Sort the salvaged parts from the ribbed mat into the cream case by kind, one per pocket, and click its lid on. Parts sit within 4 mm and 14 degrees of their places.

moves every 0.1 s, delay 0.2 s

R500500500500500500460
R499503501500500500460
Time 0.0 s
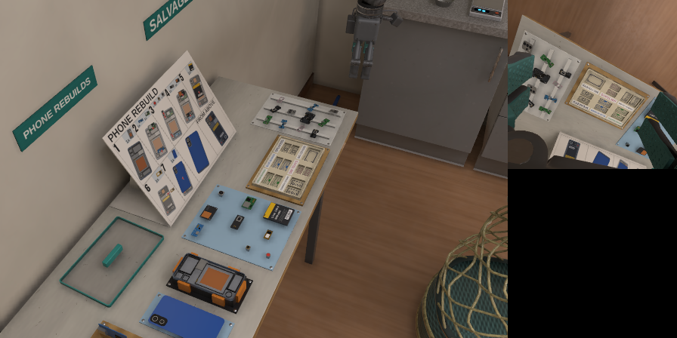C545 R564683534500600500479500402112e665600595

R496507503500500500460
R492516507500496500462
R487526511500489500500
R483533515500480500500e478522518
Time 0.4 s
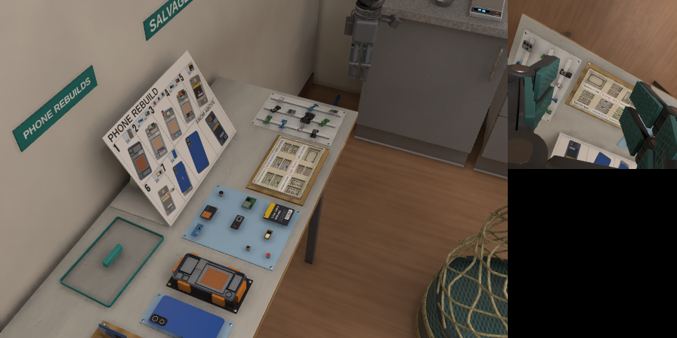C545 R563685535500600500480500402068e664601595

R481537516500472500500e475529524
R481539517500467500500e475532525
R482540516500465501500e476533523
R482540516500464501500e477533522
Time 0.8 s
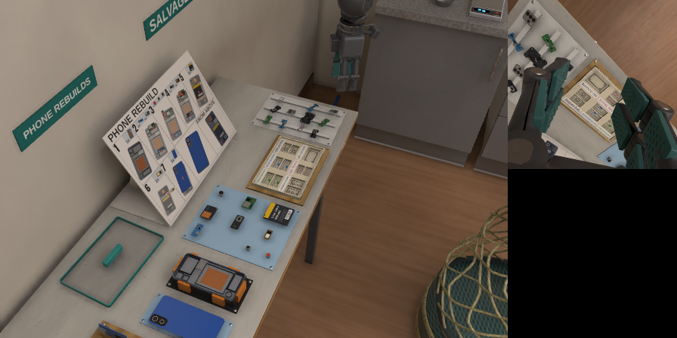C545 R555703543501600500522499402057e652614605

R482540516500464500500e478534520
R483541515500465500500e479534518
R484541514500465501500e481534516
R486539512500469501500e484531514
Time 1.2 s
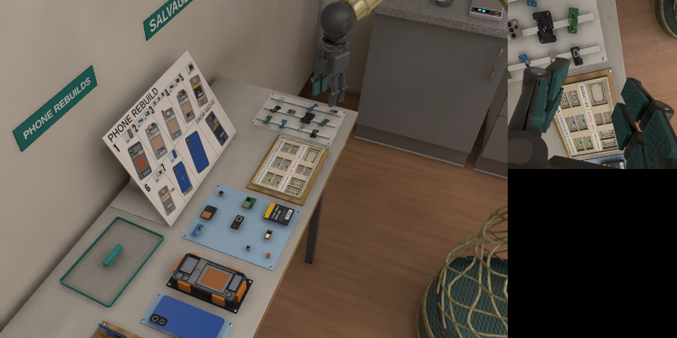C545 R547722550501600500570499429057e642629614

R489537509500476501500e486527510
R493530506501485501500e489519506
R497520502501493501500
R500509500
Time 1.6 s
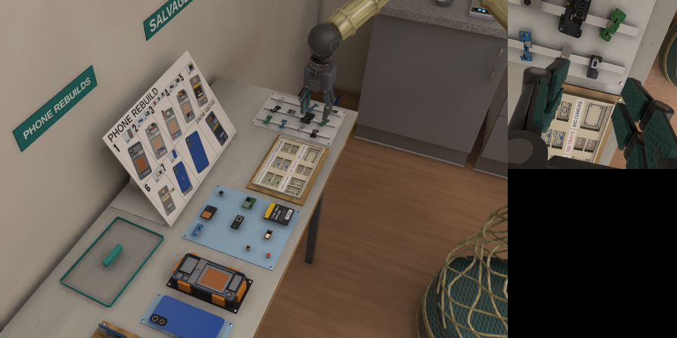C545 R542738554500600500591500459057e635641619

R501503500
hold
hold
R501504499500501500470
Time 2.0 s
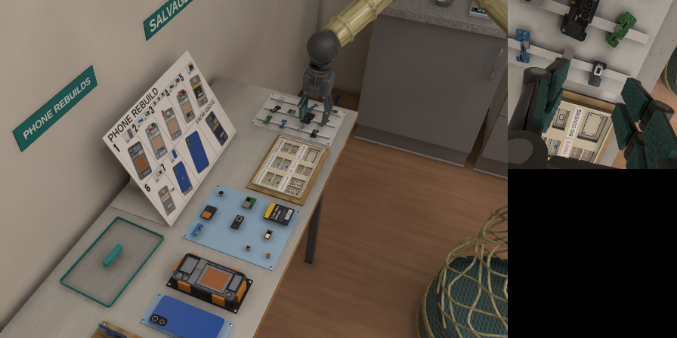C545 R542740554500600500592500461057e635642619

R502509498
R503516498
R503522497500501499500
R502525497
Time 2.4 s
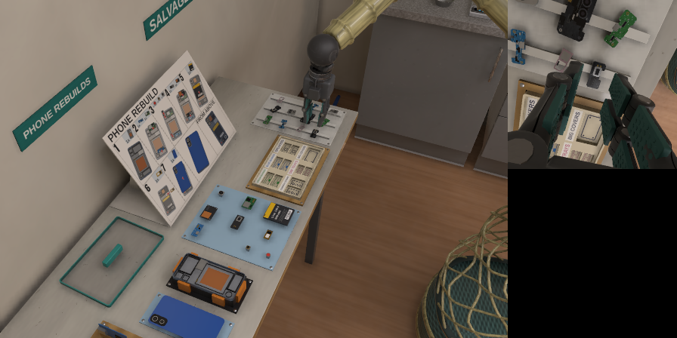C545 R542744554500600500592500460027e634643619

R501524499e494511502
R501518500
R501511500
R501504499
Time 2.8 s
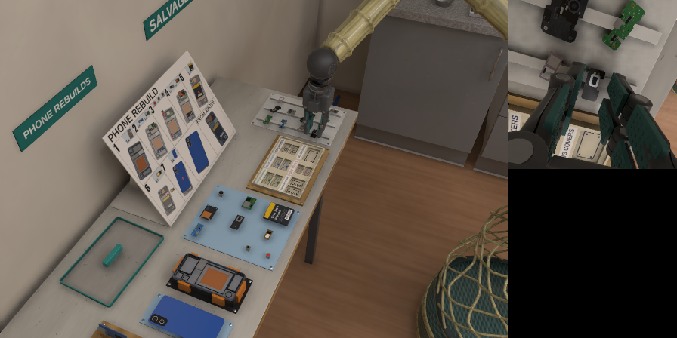C545 R543755554501600500591500459027e631647618

hold
R500501499500500501487
hold
hold
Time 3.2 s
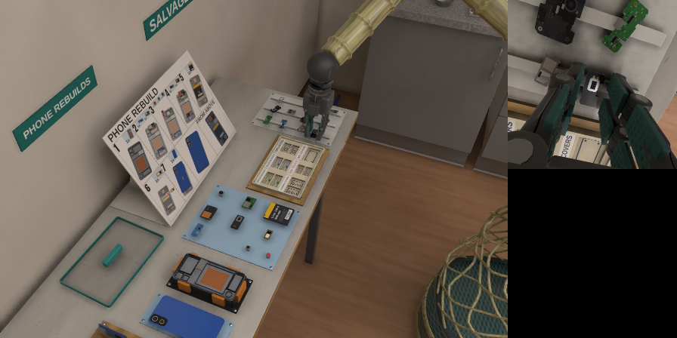C545 R543756553500600500591500459024e631647618

hold
hold
R499500500500500500496
hold
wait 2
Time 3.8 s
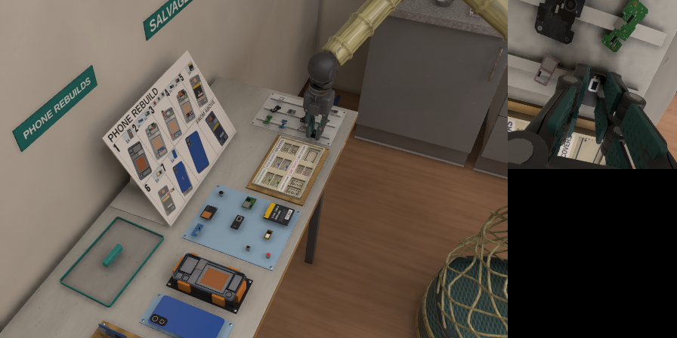C545 R543756553500600500591500459018e631647618

R500494500
R498487498
R492480490
R484477481
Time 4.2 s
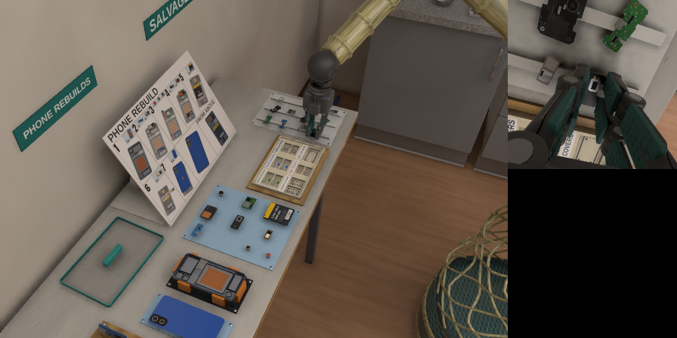C545 R543753553500600500591500459018e631646618

R475483473e482501476
R470493467e475508471
R470506469
R476515475
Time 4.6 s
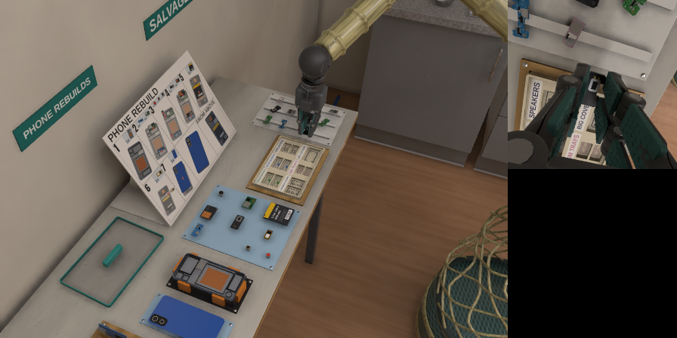C545 R533746542500600500591500459018e624646608

R486516485
R495514495
R500507500
R501502500499500500500
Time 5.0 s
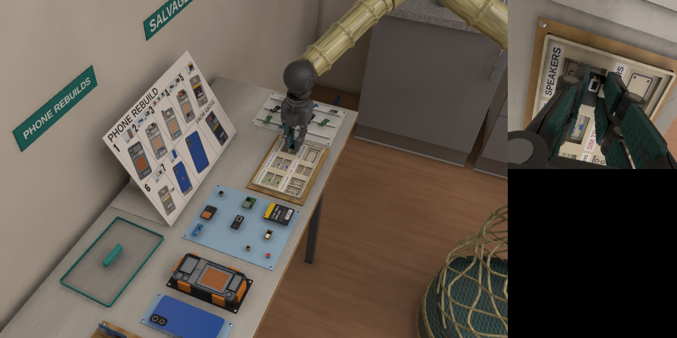C545 R526752535500600501591500459018e617650600

hold
hold
R500504500
R500507500
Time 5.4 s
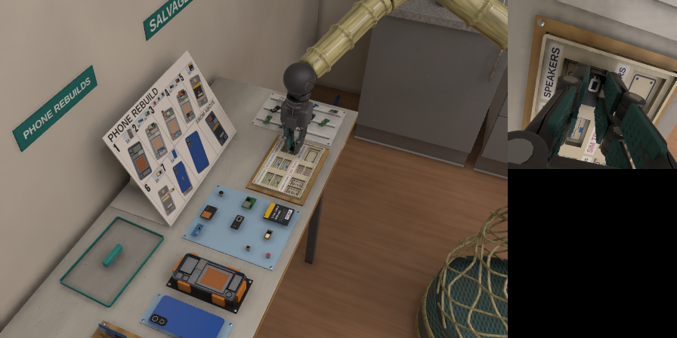C545 R526753535500600500591500459018e617651600

R500506500
R500502500500500500510
R501500499500500500505
hold
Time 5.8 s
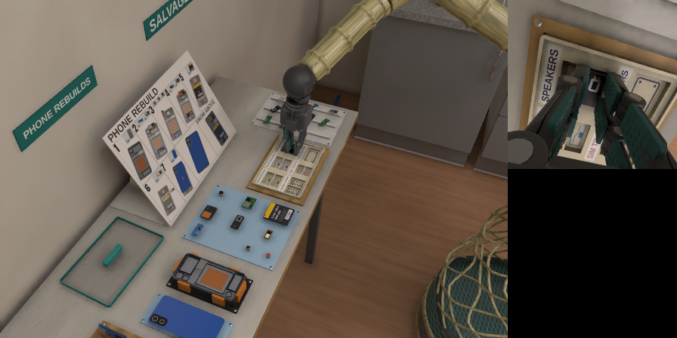C545 R526755535500600500591500459018e616652600

R500500500
hold
hold
hold
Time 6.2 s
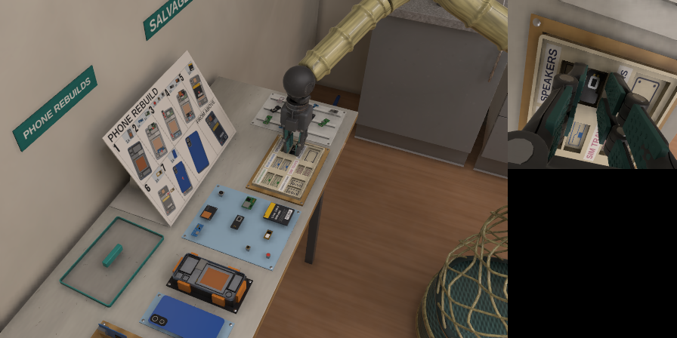C545 R526755535500600500591500459023e616652600

R500494500
R501487502499500501506e505497506
R504480513497500502500e515495521
R508477525494500503500e523495534
R512483537492500503500e529499544
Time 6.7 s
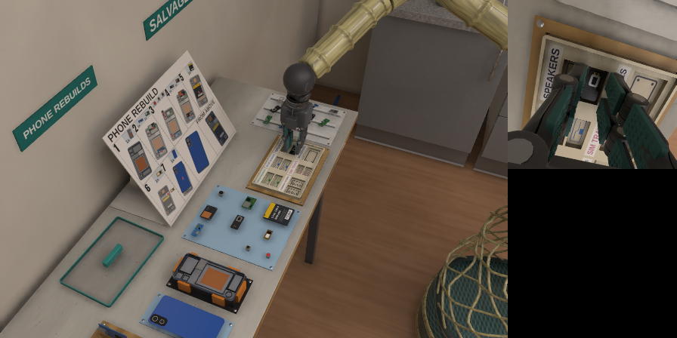C545 R526751536499600499591500459028e619650604

R514493544492500503500e531505548
R513503543492500503500e530512547
R511510536493500503500e525515539
R506513522495500502500
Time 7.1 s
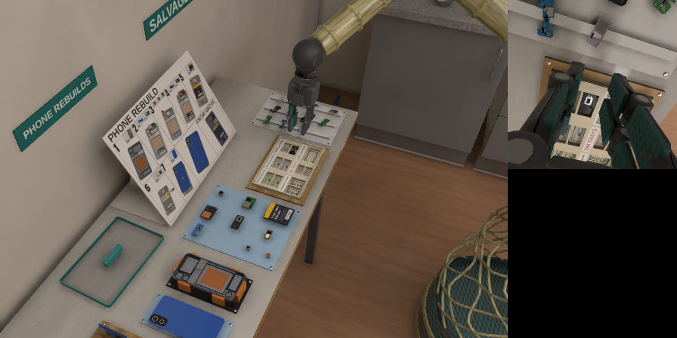C545 R531746550495599489591500459029e629650619

R502512508
R501507501
hold
hold
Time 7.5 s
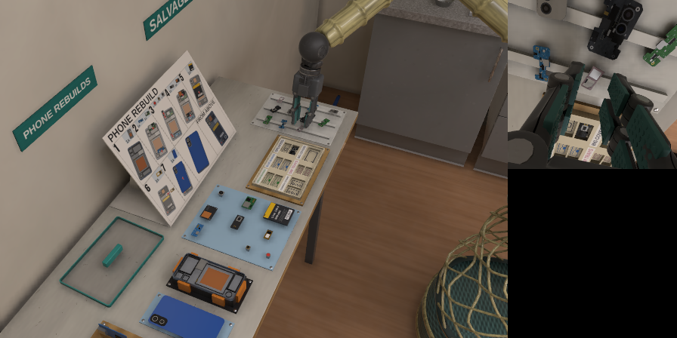C545 R534751561492598481591500459029e636656630

hold
R499506500
R499512500
R500512500
